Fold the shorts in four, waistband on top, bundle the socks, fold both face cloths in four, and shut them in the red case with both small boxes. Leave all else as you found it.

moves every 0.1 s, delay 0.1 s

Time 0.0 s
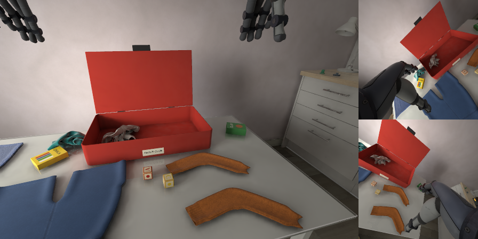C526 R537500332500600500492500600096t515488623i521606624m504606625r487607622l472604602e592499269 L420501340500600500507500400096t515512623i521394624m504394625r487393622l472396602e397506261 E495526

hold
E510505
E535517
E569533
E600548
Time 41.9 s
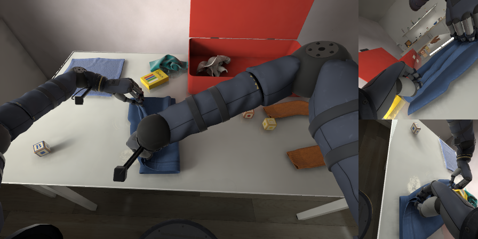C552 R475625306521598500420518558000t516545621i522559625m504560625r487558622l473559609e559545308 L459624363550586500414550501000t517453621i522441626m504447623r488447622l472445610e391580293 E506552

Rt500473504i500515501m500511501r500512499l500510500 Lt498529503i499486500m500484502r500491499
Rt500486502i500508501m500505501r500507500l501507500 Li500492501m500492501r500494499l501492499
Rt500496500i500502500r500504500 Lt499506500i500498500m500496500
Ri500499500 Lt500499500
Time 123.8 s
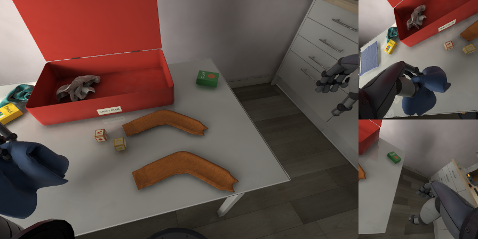C550 R587567318500600500511500599060t515509625i521584625m504584625r487584622l472587609e636542236 L400590293518592467544462419000t515453621i531444625m504438627r487447622l473447609e368545216 E512550

hold
hold
hold
hold
hold
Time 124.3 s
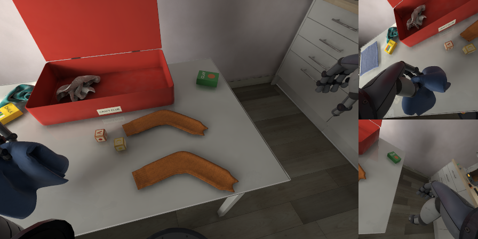C550 R587567318500600500511500599060t515509625i521584625m504584625r487584622l472587609e636542236 L400590293518592467544462419000t515453621i531444625m504438627r487447622l473447609e368545216 E512550

hold
hold
L499502500
L499504501499500500500
L499507502
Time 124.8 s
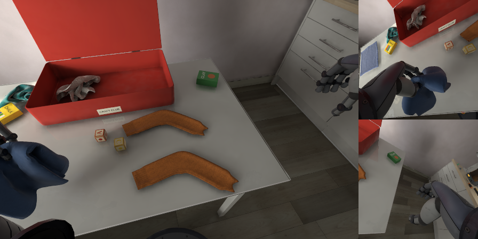C550 R587567318500600500511500599060t515509625i521584625m504584625r487584622l472587609e636542236 L400590293518593467544462419000t515453621i531444625m504438627r487447622l473447609e368545216 E512550

L499509503498500499500
L498511503498500499500
L497513504498500499500
L497516506497500499500
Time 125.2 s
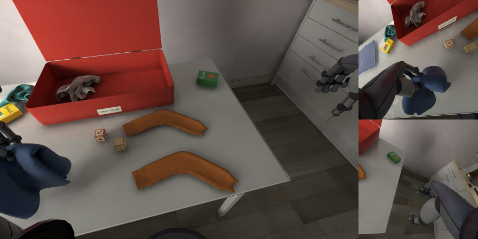C550 R587567318500600500511500599060t515509625i521584625m504584625r487584622l472587609e636542236 L399593294519592465544460420000t515453621i531444625m504438627r487447622l473447609e367544217 E512550

L497517507497500499500
L495517509498500499500t506469481
L494516510499500499500
L494516510
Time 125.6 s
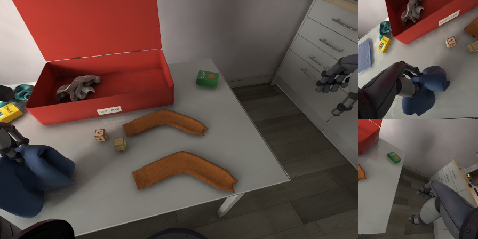C550 R587567318500600500511500599060t515509625i521584625m504584625r487584622l472587609e636542236 L398601297521590461543456421000t515453621i531444625m504438627r487448622l473447609e366543221 E512550

L494515512499500500500
L493515513e496505513
L493515513499500499500
L493514513
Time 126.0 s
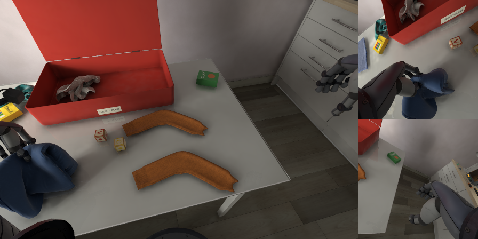C550 R587567318500600500511500599060t515509625i521584625m504584625r487584622l472587609e636542236 L395608302521589460543454422000t515452621i531444625m504438627r487448622l473447609e365544227 E512550

L493513513
L493513513500500500500
L492513513
L492513513
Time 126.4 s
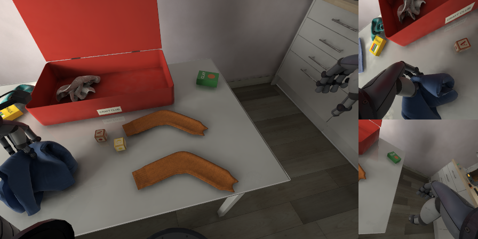C550 R587568318500600500511500599060t515509625i521584625m504584625r487584622l472587609e636542236 L392614307522588459542453422000t515452621i531444625m504438627r487448622l473447609e364545233 E512550

L492512514
L492512514
L493511515
L493510513
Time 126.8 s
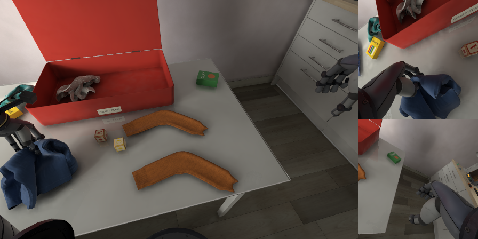C550 R587568318500600500511500599060t515509625i521584625m504584625r487584622l472587609e636542236 L389619313522588459542453422000t515452621i531444625m504438627r487448622l473447609e363546239 E512550

L494509512
L494507510
L495505508
L497504506
